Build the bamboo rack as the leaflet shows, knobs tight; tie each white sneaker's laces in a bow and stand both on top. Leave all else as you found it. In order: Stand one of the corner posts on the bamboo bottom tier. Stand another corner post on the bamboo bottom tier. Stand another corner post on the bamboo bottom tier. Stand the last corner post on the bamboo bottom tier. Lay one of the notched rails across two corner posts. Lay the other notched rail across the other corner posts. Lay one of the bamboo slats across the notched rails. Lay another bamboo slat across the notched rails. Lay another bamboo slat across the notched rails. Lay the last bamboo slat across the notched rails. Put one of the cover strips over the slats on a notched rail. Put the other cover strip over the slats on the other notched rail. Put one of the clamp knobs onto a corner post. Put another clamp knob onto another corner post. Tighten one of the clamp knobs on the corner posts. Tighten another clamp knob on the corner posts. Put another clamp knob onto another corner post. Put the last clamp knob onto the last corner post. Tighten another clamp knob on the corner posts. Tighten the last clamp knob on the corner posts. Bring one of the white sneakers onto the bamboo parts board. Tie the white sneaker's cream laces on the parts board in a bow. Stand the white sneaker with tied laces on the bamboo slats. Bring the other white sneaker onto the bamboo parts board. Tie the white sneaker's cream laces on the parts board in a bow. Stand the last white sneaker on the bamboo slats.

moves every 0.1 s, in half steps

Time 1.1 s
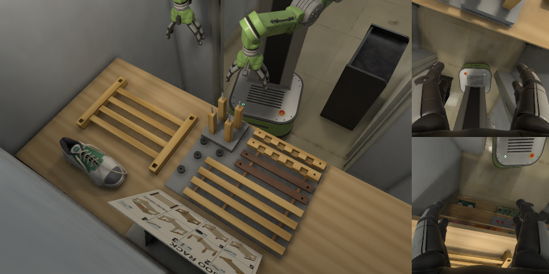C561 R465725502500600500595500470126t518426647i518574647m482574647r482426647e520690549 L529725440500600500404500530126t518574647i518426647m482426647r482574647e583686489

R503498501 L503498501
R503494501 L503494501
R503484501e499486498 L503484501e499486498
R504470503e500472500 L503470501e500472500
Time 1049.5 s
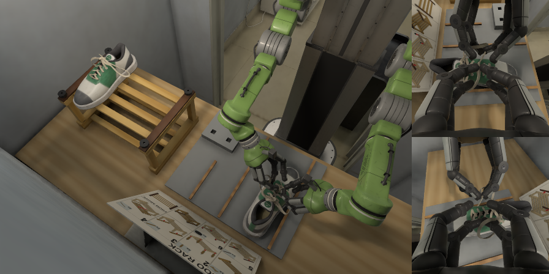C561 R543719333552567447428500430023t518480646i518519646m482508645r482497641e546679435 L553719323448576539560500580000t518505644i518490644m482481646r482520647e621678367

R478500509499492498500 L509504482
R470502511497490499500 L510506477
R470500511496490497500 L510506475
R472502510496490497500 L509510478
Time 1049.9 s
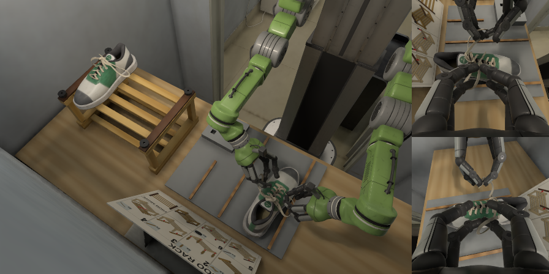C561 R537719335557565449434500425023t518480646i518519646m482508645r482497641e543678432 L555721318448576539560500580000t518505644i518490644m482481646r482520647e621677364

R473506509496490497500 L506512481
R474510507496488497500 L502518483
R475514504496488497500 L499520485
R478516500496490497500 L495522487
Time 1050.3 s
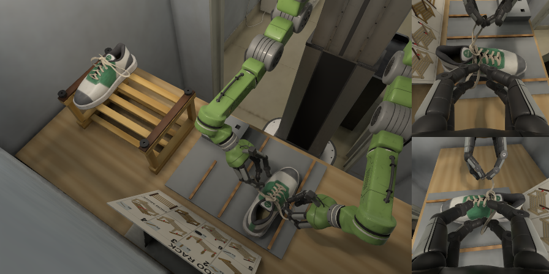C561 R532722336562562453440499420023t518480646i518519646m482508645r482497641e539678429 L555725314448576539560500580000t518505644i518490644m482481646r482520647e620678360

R477518499495490496500 L496522488
R479520498494490497500 L496522488
R481520498495490498500 L497520490
R491512500e486516487 L497512495e496502493
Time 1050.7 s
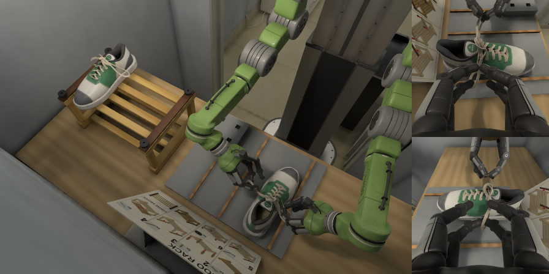C561 R527726335567559455446497416023t518480646i518519646m482508645r482497641e533679424 L554730311448576539560500580000t518505644i518490644m482481646r482520647e619679357

R498502501
hold
hold
R502500504499500498500
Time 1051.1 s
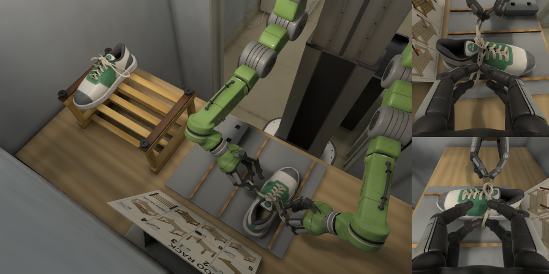C561 R528726335567559455446497416023t518480646i518519646m482508645r482497641e533681424 L554730311448576539560500580000t518505644i518490644m482481646r482520647e619679357

R501500502
Re498488496 L501502502499496503500e503494501
L500508504505492509500e508502507
L500514509506490512500
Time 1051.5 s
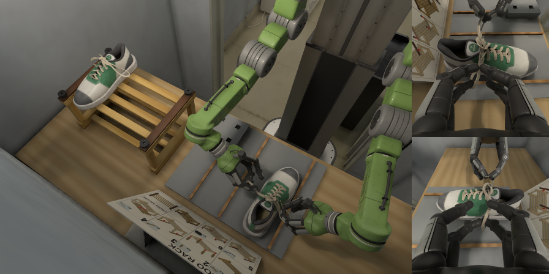C561 R527726335568558455446497416023t518480646i518519646m482508645r482497641e533679424 L553730311445574538557501582000t518505644i518490644m482481646r482520647e620678358

L501516511507488514500
L497512508507486514500
L497514508507488514500
L498516510508488516500
